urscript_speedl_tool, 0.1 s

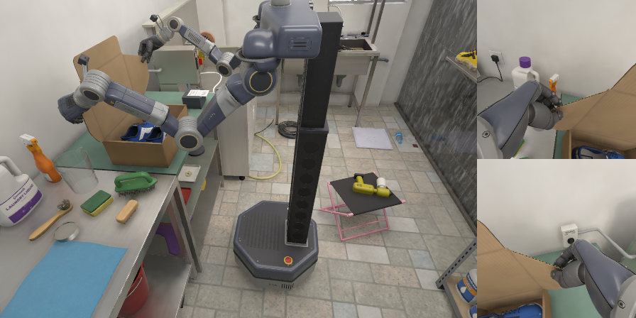R -497 428 1307, -41 70 -59, -82 -1 57, 0, tips 13 40 123, 17 52 125, 5 54 125, -12 55 121, -28 51 109. L -570 428 817, -22 70 68, 96 0 30, 0, tips 15 -40 123, 24 -51 124, 3 -53 125, -12 -54 121, -27 -51 110. Base. Camera 1616, -3 64 77, 100 5 0

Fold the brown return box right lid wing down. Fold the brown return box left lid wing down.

speedl(in_tool([-0.001, -0.127, 0.021, -0.45, -0.01, 0.42]), a=5) # right
rq_move(255) # right
set_thumb([0.000, 0.000, 0.000]) # right
set_index([0.000, 0.000, 0.000]) # right
set_middle([0.000, 0.000, 0.000]) # right
set_ring([0.000, 0.000, 0.000]) # right
set_little([0.000, 0.000, 0.000]) # right
speedl(in_tool([0.003, 0.134, 0.016, 0.47, 0.03, -0.40]), a=5) # left
rq_move(255) # left
set_thumb([0.000, 0.000, 0.000]) # left
set_index([0.000, 0.000, 0.000]) # left
set_middle([0.000, 0.000, 0.000]) # left
set_ring([0.000, 0.000, 0.000]) # left
set_little([0.000, 0.000, 0.000]) # left
set_base([0.000, 0.000, 0.00])
